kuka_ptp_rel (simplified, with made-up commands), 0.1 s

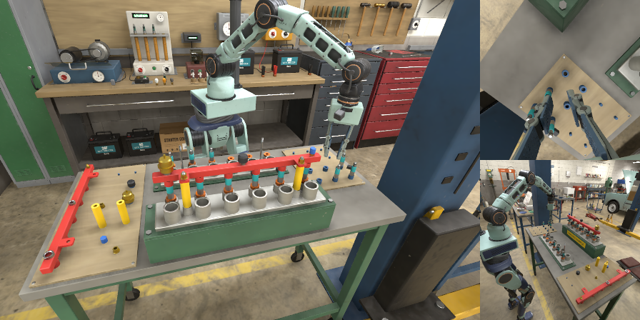R joints -11 48 8 71 -7 62 68, 618 163 127, -1 -1 -100, -74 -67 1, 32. Torso joints 420. Base. Camera 1110 -516 567, -73 43 -54, 49 87 3

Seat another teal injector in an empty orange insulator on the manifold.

PTP_REL {A1 -0.41, A2 1.19, A3 -0.02, A4 -1.49, A5 0.20, A6 0.19, A7 0.61}
